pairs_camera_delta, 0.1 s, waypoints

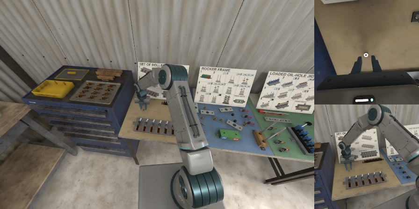R -109 28 942, 0 68 74, 99 10 -9, 28. Base. Head -4 48. Camera 756, 0 -67 -74

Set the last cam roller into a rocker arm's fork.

position x=-1 y=+2 z=+9 rotation rx=+0.4 ry=+0.1 rz=+0.3 | base forward=+0 left=+0 turn_left=+0.0 | head pan=+0.3 tilt=+0.0
